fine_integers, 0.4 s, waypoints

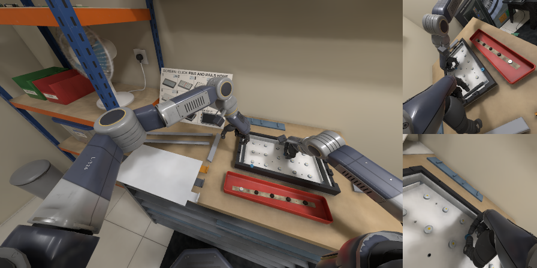R 500 -411 19, 6 -2 -100, 93 -36 6, 0, tips 18 36 105, 19 56 108, 7 45 62, -10 42 56, -22 42 51. L 512 -152 111, 19 11 -98, 29 94 16, 47, tips 15 -4 123, 15 -89 124, 6 -44 74, -10 -40 66, -21 -39 59. Base. Camera 115 -4 515, 73 -2 -68, -3 -100 0
49977,-41074,1892,25456,17539,561,0,1760,3641,10491,1893,5578,10769,659,4495,6249,-984,4206,5599,-2202,4162,5082,51170,-15239,11138,4635,29297,2107,4724,1526,-429,12288,1513,-8934,12384,644,-4373,7432,-1016,-3978,6633,-2130,-3902,5933,0,0,0

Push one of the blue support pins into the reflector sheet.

49679,-40464,5032,25523,17577,451,0,1850,4597,10108,2081,4580,10165,662,4462,6283,-984,4308,5597,-2158,4170,5102,51289,-15305,11097,4635,29303,2112,4751,1531,-489,12290,1516,-8951,12384,644,-4374,7442,-1022,-3989,6628,-2099,-3892,5938,-4,0,-4
